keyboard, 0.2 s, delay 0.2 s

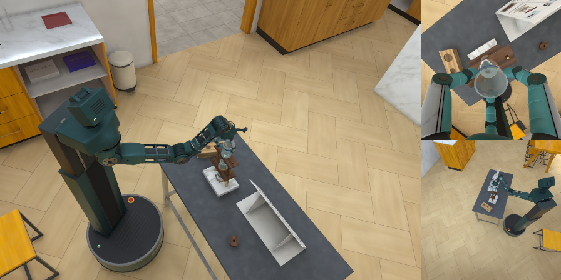R 204 1267 936, 15 99 -8, -50 1 -86, 52, tips 0 -35 152, 30 17 152, -28 16 152. Base. Camera 1640, 7 79 61, 100 -9 0

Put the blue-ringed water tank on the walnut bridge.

> a1 f4 x15
